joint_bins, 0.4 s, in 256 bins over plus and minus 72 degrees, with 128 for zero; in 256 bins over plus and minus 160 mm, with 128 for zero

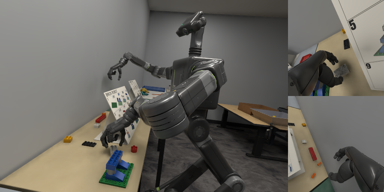R joints 79 80 -57 95 95 -74 -8, 461 -437 312, -1 1 -100, 92 39 0, 49, tips 15 15 124, 24 79 125, 6 79 125, -10 40 66, -21 39 59. L joints 65 43 -96 126 23 -88 99, 390 141 45, 0 0 -100, -98 -19 0, 49, tips 15 -15 124, 23 -79 125, 6 -79 125, -10 -40 66, -21 -39 60. Torso joints 306. Base. Camera 341 780 390, -11 -98 -16, -99 9 10

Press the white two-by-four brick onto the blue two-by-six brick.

128 128 128 128 128 128 128 130 128 128 128 128 128 128 128 128 128 128 128 128 128 128 128 123 127 126 124 122 132 129 94 128 122 128 128 134 128 128 134 128 128 128 128 128 128 128 128 128 128 128
